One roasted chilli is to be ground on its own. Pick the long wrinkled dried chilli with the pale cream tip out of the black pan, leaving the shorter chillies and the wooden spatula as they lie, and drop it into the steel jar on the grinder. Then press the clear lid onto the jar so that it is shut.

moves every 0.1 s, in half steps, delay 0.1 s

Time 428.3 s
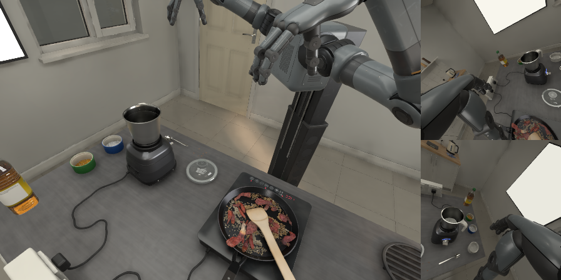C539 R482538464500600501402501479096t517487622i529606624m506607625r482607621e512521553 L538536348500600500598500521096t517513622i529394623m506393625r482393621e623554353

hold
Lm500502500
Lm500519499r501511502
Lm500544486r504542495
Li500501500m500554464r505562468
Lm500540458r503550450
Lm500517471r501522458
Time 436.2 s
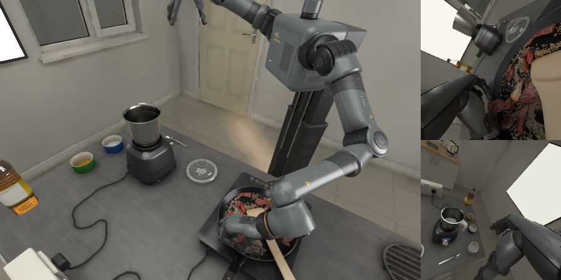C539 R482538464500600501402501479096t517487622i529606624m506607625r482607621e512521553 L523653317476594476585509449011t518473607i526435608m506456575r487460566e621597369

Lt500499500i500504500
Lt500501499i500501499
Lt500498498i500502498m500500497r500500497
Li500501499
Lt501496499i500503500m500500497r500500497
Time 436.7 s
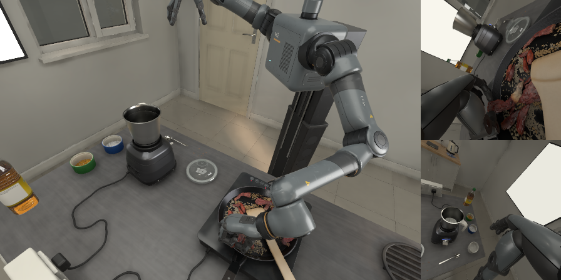C539 R482538464500600501402501479096t517487622i529606624m506607625r482607621e512521553 L523653317476594476585509449009t517473607i525437608m506456573r487460565e621597369

Lm500500497r500500497
Lm500500497r500500497
Lm500500497r500500497
Lm500500497r500499498
hold
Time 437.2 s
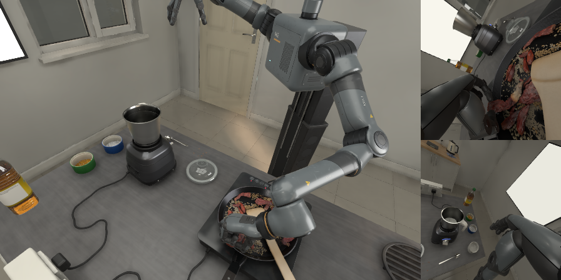C539 R482538464500600501402501479096t517487622i529606624m506607625r482607621e512521553 L523653317476594476585509449009t517472608i525437609m506456568r487460560e621597369

Lm500499498r500499499
hold
hold
hold
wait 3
L500486500
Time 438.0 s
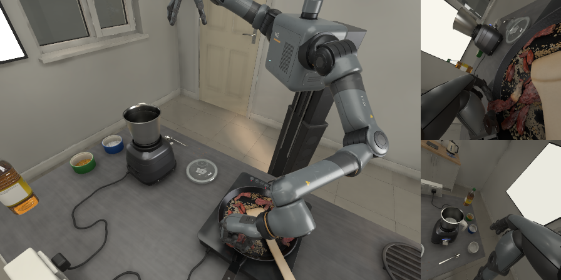C539 R482538464500600501402501479096t517487622i529606624m506607625r482607621e512521553 L523653317476594476585509449009t517472608i525437609m506455566r487459559e621597369

L500466500
L500440497t501496499i500504498m500500499r500499499
L503422497
L502406499497500503500
L500396500494500502500
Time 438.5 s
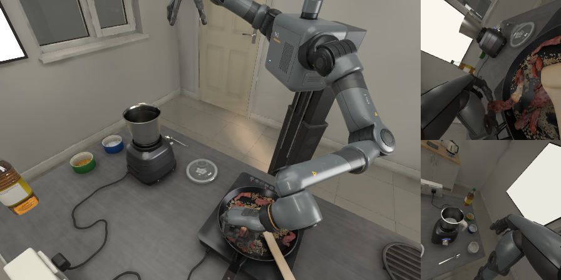C539 R482538464501600501402501479096t517487622i529606624m506607625r482607621e512521553 L523639317476594475585509448009t517472608i525438609m506455565r487458558e625592366

L497392503493500504500
L495392507491500505500
L489394512491500505500
L482396518491500505500
L472400529490500506500
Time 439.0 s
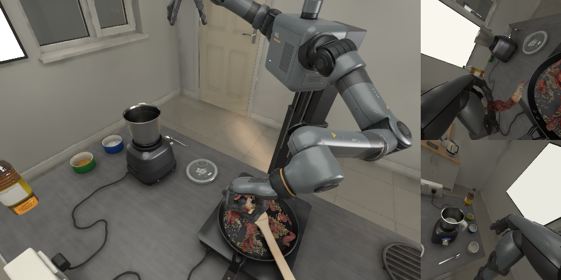C539 R482538464501600501402501479096t517487622i529606624m506607625r482607621e512521553 L521610320472591468585508447009t517472608i525438609m506455565r487458558e628585363

L465406538488500508500
L454416548488498508500e484472482
L445428555488498508500e480470480
L437440565488500508500
L432452572488502508500
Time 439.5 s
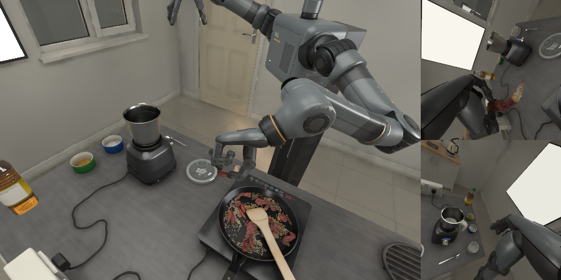C539 R482538464500600501402501479096t517487622i529606624m506607625r482607621e512521553 L509587332467585458585507447009t517472608i525438609m506455565r487458558e623577358

L429466574485500507500
L426478577485500507500
L423486579487502509500
L423494582487502509500
L423500582487500509500
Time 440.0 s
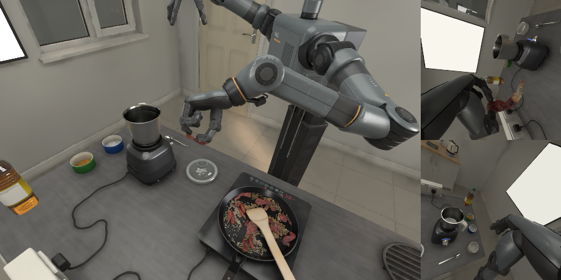C539 R482538464500600501402501479096t517487622i529606624m506607625r482607621e512521553 L489580352461576448584506446009t517472608i525438609m506455565r487458558e608570353

L423502582488500508500
L423504582488502508500
L423504582488502508500
L421504584488502508500
L423502585488502508500
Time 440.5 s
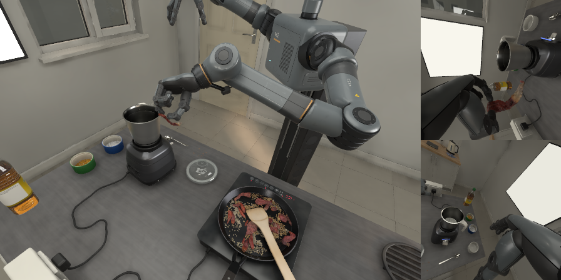C539 R482538464500600501402501479096t517487622i529606624m506607625r482607621e512521553 L468581373457567440584505446009t517472608i525438609m506455565r487458558e583575357

L424502584490502506500
L426502582491502505500
L429502580492502507500
L435502572494500505500
L447502558495500504500
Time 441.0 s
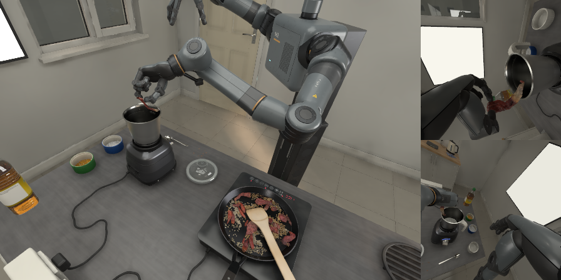C539 R482538464500600501402501479096t517487622i529606624m506607625r482607621e512521553 L448581394454560435583504445009t517472608i525438609m506455565r487458558e558580370

L463500543495502504500
L481500521
hold
hold
hold
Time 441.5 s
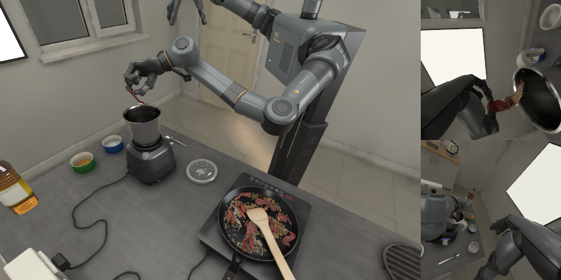C539 R482538464500600501402501479096t517487622i529606624m506607625r482607621e512521553 L441581402452558433583505445009t517472608i525438609m506455565r487458558e553580375

L500500500
hold
L500510500
L502526496
L503542492
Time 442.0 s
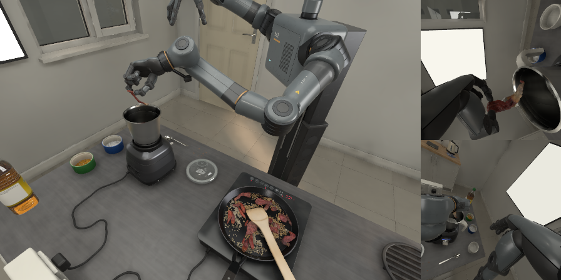C539 R482538464501600501402501479096t517487622i529606624m506607625r482607621e512521553 L441583401452558434583505444009t517472608i525438609m506455565r487458558e554581375

L506552489
L505550490
L503544492
L502530496499498498500t500498499i500502499
Lt499500500i500501500
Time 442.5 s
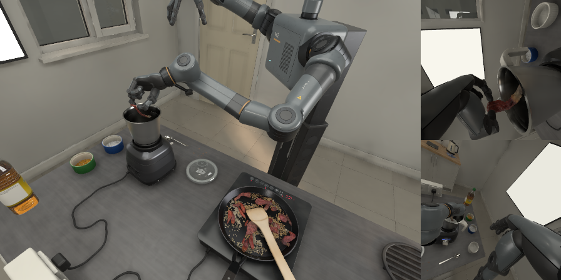C539 R482538464501600501402501479096t517487622i529606624m506607625r482607621e512521553 L442595399453558433583504445009t517472608i525438609m506455565r487458558e558586375

L501500502500500500500t500501500i500499500
Lt500502500i500498500
Lt500503500i500497500
L500500500t500507501i501492500m500501504r500501503
Li501492500m500501507r500501505
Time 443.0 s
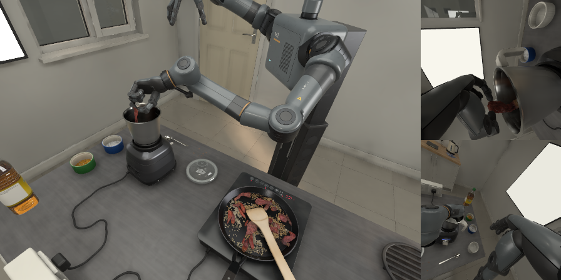C539 R482538464500600501402501479096t517487622i529606624m506607625r482607621e512521553 L442596399453558433583504445013t517475608i526435609m506455565r487458558e558586375

Lt501504499m500501507r500501505
Lm500500505r500501505
Lt500500499m500500503r500501504
hold
Lm500500501
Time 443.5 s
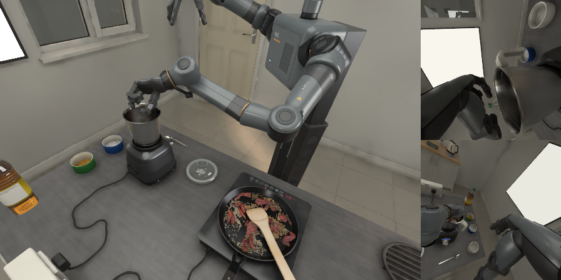C539 R482538464501600501402501479096t517487622i529606624m506607625r482607621e512521553 L442596399453558433583504445021t517480607i526428609m506456574r487460566e558586375

hold
hold
L502476499502500499500t500506501i500494500
L507452499t500511508i501488508
L528438502507498496500t500514513i501484515
L554440504513498491500t500516513i501484513
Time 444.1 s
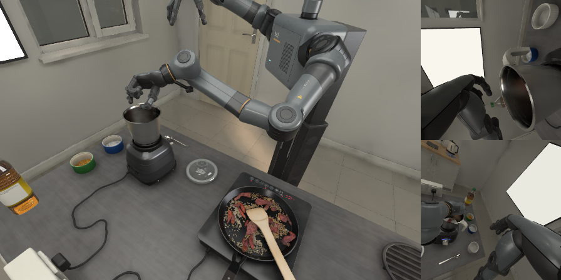C539 R481538464501600501402501479096t517487622i529606624m506607625r482607621e512521553 L444588399454560434584504445038t517490616i527415618m506456574r487460566e557583373

L579458506519496489500t500516508i501485506
L594484508521496487500t500517502i501489502e542500469
L602496508524494485500i501490499
L600500506527494482500
L600506506530494482500
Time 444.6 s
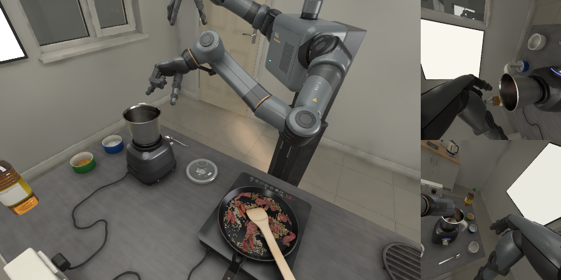C539 R482538464501600501402501479096t517487622i529606624m506607625r482607621e512521553 L469582402464577447586505449068t517512622i529397624m506456574r487460566e569583366

L599512507530494482500i500498499
L593526507530494480500t500501500
L586544505530494480500
L571566502531492481500
L554582501530492480500
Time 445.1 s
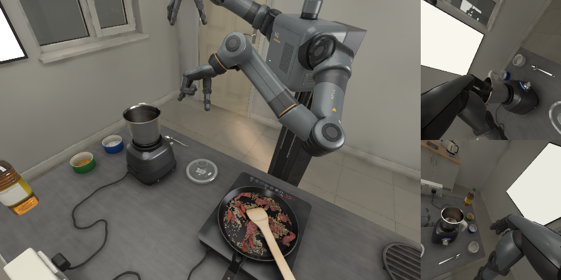C539 R482538464501600501402501479096t517487622i529606624m506607625r482607621e512521553 L493592405480593469589504455069t517513622i529399625m506456574r487460566e587591363

L533594501528494481500
L514600498525496483500
L506604498524496485500
L500604497522496486500
L499602498519496489500
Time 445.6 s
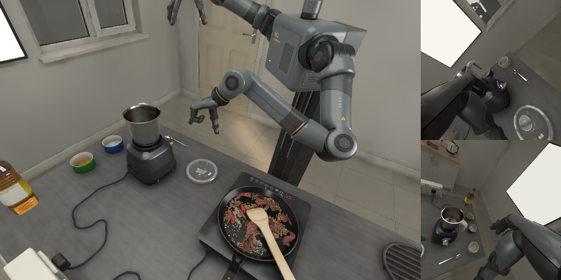C539 R482538464501600501402501479096t517487622i529606624m506607625r482607621e512521553 L499619405496600492591501460069t517513622i529399625m506456574r487460566e600600368

L499602498516498491500
L500598500509498495500
L500590500
L500572503500500500500
L501554502
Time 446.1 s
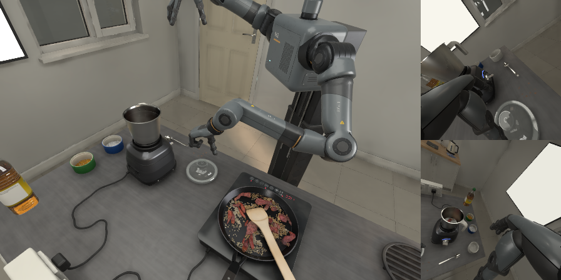C539 R482538464500600501402501479096t517487622i529606624m506607625r482607621e512521553 L499644405501600500592499461069t517513622i529399625m506456574r487460566e605606373

L500528500
hold
hold
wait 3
Lm500500505
Lm500494522
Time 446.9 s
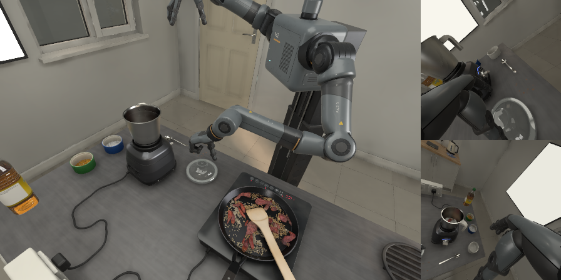C539 R482538464500600501402501479096t517487622i529606624m506607625r482607621e512521552 L499647405500600500592499461069t517513622i529399625m506456575r487460566e605606374

Li501495498m500471543
Lm500448541
Lm500446524
Lm500467505
Lm500484500
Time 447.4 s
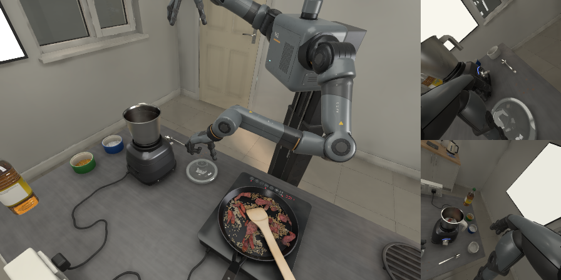C539 R482538464500600501402501479096t517487622i529606624m506607625r482607621e512521553 L499647405500600500592499461096t517513622i529398625m506402625r487460566e605606374

hold
Lt500497501i500501500m500504500
L502504499t500492502i499506500m500512500
L502510499t500489502i499509500m500512500
L503512497t500489501i499508499m500512500
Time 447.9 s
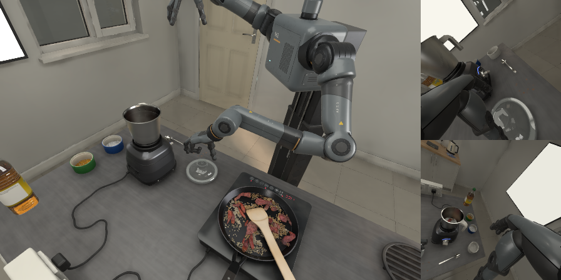C539 R482538464500600501402501479096t517487622i529606624m506607625r482607621e512521553 L499648405500600500592499461088t517507623i528404626m506402625r487460566e606606374

L503510497t500489500i499508499m500512500
L503510497t500490500i499509500m500512500
L503512497t500490500i499510500m500505500e505506509
L503512497t500490500i500504500m500505500
L502510499t500498500i500504500
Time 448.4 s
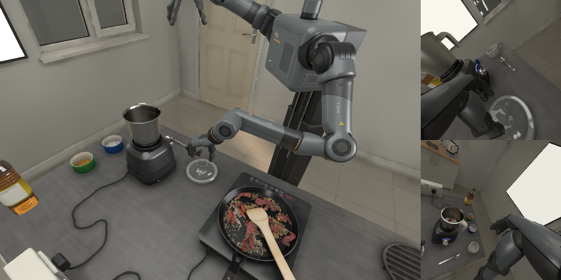C539 R482538464500600501402501479096t517487622i529606624m506607625r482607621e512521553 L499651404501600500592499461056t517491624i527419625m506417625r487460566e607607376

L502508499t500498500
L503510497501502502500i500501500
L503510497t500492499i500503499m500504499r500500499
L503510497t500498500i500500499m500501500r500500501
L502510499r500500501
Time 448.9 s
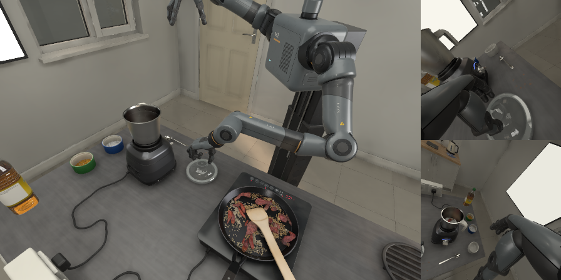C539 R482538464500600501402501479096t517487622i529606624m506607625r482607621e512521553 L500654404500600500592500460045t517484624i526422625m506422624r487460566e608607376

L502512499t500502500i500499500
L502512499m500499500
L503510500
L501510502
L500510500
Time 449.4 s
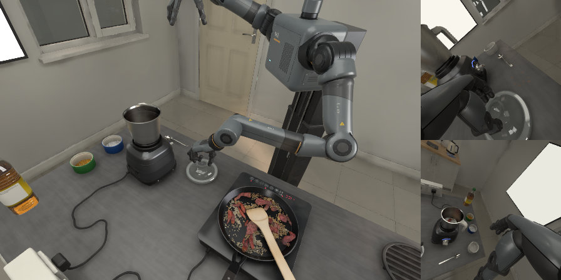C539 R482538464501600501402501479096t517487622i529606624m506607625r482607621e512521553 L500657403500600500592500461048t517486624i526421624m506421625r487460567e608608376

L500510500
L500508500
L500506500
L500504500
L500500500
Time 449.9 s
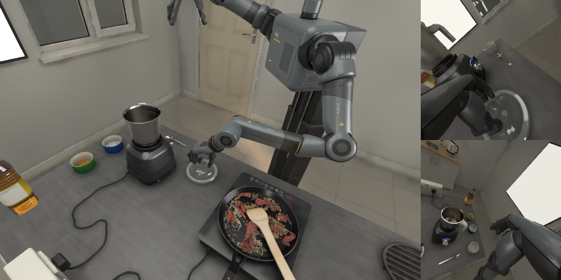C539 R482538464500600501402501479096t517487622i529606624m506607625r482607621e512521553 L500659403499600500592501461048t517486624i526421624m506421624r487460567e608608377

hold
hold
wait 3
L500498500t500498500
L500496500t500494499i500503500m500502499r500500499
Lt501488499i500506500m500506499r500500497
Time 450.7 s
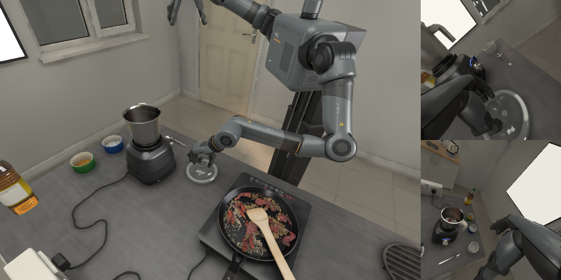C539 R482538464500600501402501479096t517487622i529606624m506607625r482607621e512521553 L500658403500600500592500461047t517485624i526421624m506421624r487460567e608608377

Lt501482497i499509499m500509498
Lt501483497i499509499m500509499r500500497
Lt501483496i499509499m500511498r500500497
Lt501483496i499509499r500500497
Lt501482496r500500497
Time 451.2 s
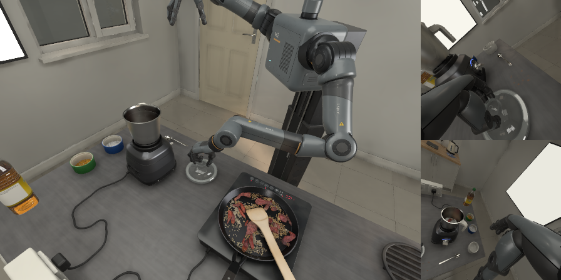C539 R482538464500600501402501479096t517487622i529606624m506607625r482607621e512521553 L500658403500600500592500461036t517478623i526426625m506425624r487460562e608608377

Lr500500497
hold
Lr500499497
hold
L500496500
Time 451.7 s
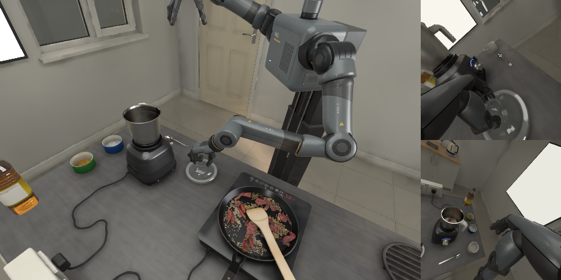C539 R482538464500600501402501479096t517487622i529606624m506607625r482607621e512521553 L500658403500600500592500461036t517479623i526426625m506425624r487459558e608608377

L502480499r500499499
L502460499
L502436499
L500414500
L500402500
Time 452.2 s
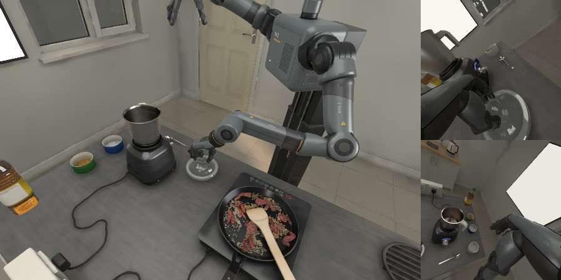C539 R482538464501600501402501479096t517487622i529606624m506607625r482607621e512521553 L500647403500600500592500460036t517479623i526426625m506425624r487458557e608605373

L500398500
L500396500
L500396500
L500396497
L499398498500498500500
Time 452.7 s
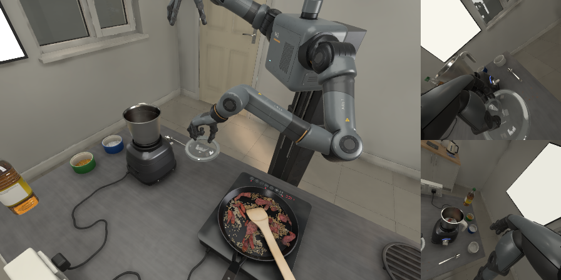C539 R482538464501600501402501479096t517487622i529606624m506607625r482607621e512521553 L500620403500600500592500460036t517479623i526426625m506425624r487458557e601598367

L497398500
L493396501
L483398502
L472402501
L454412502e416462498
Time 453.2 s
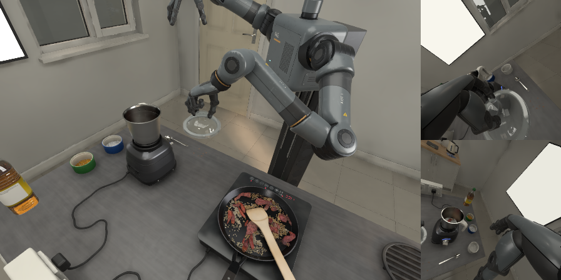C539 R482538464500600501402501479096t517487622i529606624m506607625r482607621e512521553 L498592404500600500592500461036t517479623i526426625m506425624r487458557e587589362

L437422504
L420440505
L410460506499500498500
L403478507
L397492507
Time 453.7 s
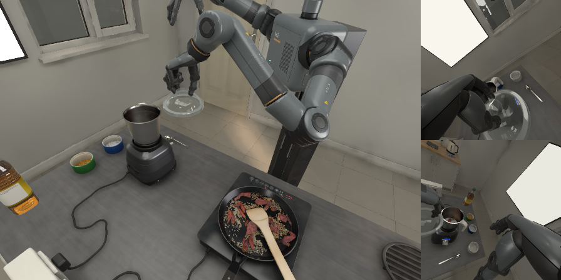C539 R482538464500600501402501479096t517487622i529606624m506607625r482607621e512521553 L478576404501600500592499461036t517479623i526426625m506425624r487458557e563578366

L396500505
L399504505
L407510506
L420518505497500503500
L449528502
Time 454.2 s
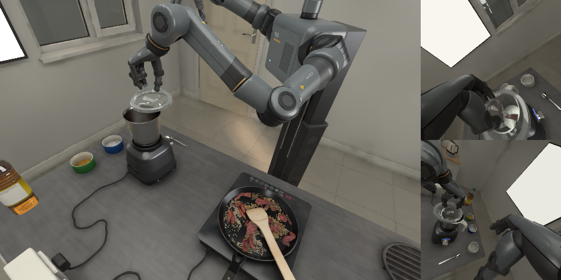C539 R482538464500600501402501479096t517487622i529606624m506607625r482607621e512521553 L451576405501600501592499461036t517479623i526426625m506425624r487458557e546570377

L476532500
L493522498
hold
hold
hold
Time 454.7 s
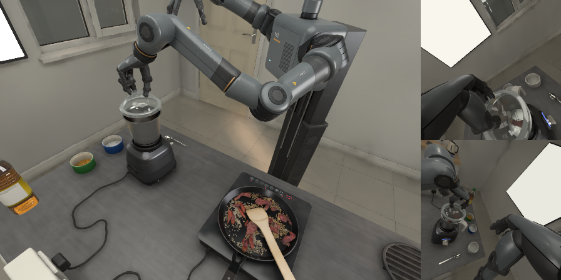C539 R482538464500600501402501479096t517487622i529606624m506607625r482607621e512521553 L446581405501600500592499461036t517479623i526426625m506425624r487458557e545571379

hold
hold
L500508500
L500514503
L500518503
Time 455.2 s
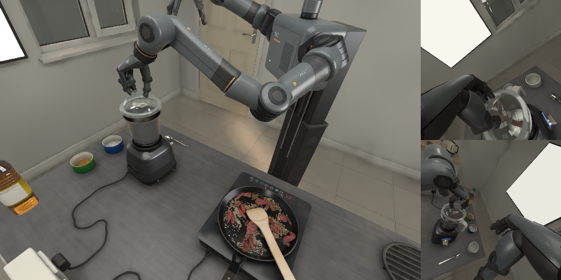C539 R482538464501600501402501479096t517487622i529606624m506607625r482607621e512521553 L446582405500600500592499461036t517479623i526426625m506425624r487458557e545572379

L500518503
L500516503
L500514503
L500510500
L500508500
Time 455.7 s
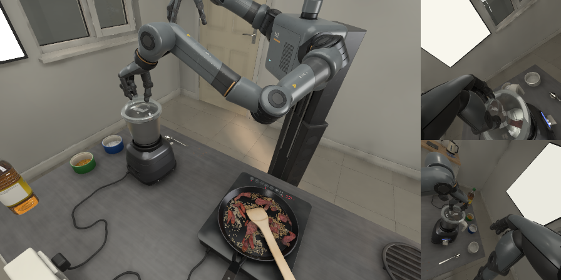C539 R482538464501600501402501479096t517487622i529606624m506607625r482607621e512521553 L446587406500600500592499461036t517479623i526426625m506425624r487458557e546574379

L500506500
L502508499
L500510500
L500512500
L500516500
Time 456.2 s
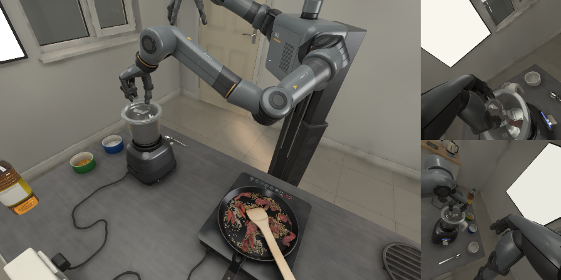C539 R482538464500600501402501479096t517487622i529606624m506607625r482607621e512521553 L446588406499600500592500461036t517479623i526427625m506425624r487458557e547575379

L500520500
L500524500
L498528501t503481496r500499500
L498532501
L498538501t502481496i499508499
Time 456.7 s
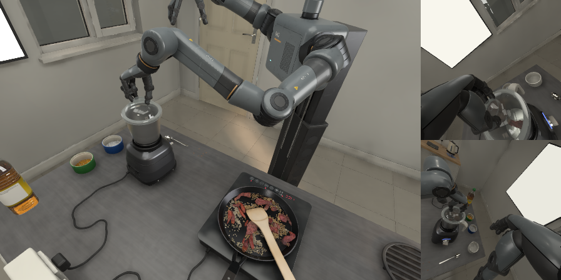C539 R483538464500600501402500479096t517487622i529606624m506607625r482607621e512521553 L446588406497600500592502462036t517479624i526427624m506426624r486457556e547576379

L497542500499502493500
L497546500
L498550501
L498554501
hold
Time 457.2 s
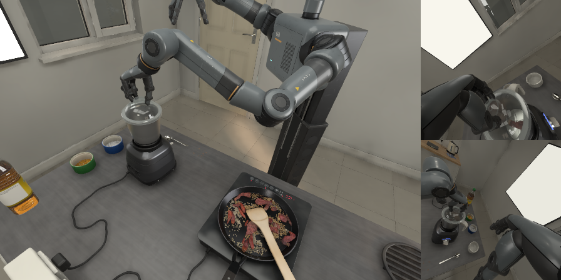C539 R483537464500600501402500479096t517487622i529606624m506607625r482607621e512521553 L446588406496600501592504461036t517479624i526427624m506426624r486457556e548576378

hold
L497556500
L497560500
hold
L497564500
hold
L497566500
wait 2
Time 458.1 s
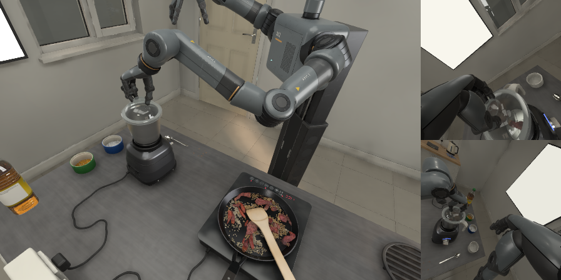C539 R484537464500600500402500479096t517487622i529606624m506607625r482607621e512521553 L446589406495600501592505461036t517479623i526427624m506426624r486457556e548576379

L496558501
L497548500
L497536500
L497526500
L500516500
L500506500
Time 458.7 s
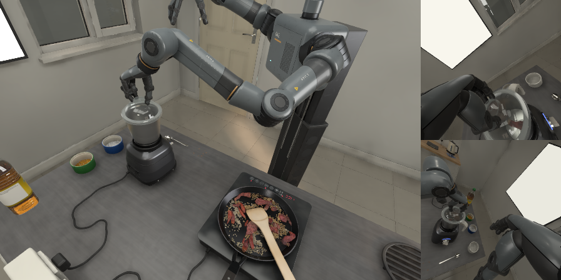C539 R482538464500600501402500479096t517487622i529606624m506607625r482607621e512521553 L446588406498600501592502461036t517480624i526427624m506426624r486457556e547576379

L500500500
L500494500
L502488499
L502486499
L500486500
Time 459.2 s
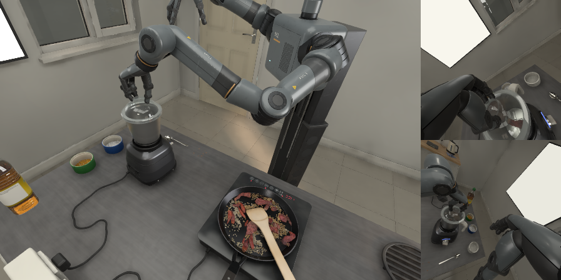C539 R482538464501600501402501479096t517487622i529606624m506607625r482607621e512521553 L446587406500600500592500461036t517479624i526427625m506425624r486457556e546574379

L500490500
L501494502
hold
hold
L500500500
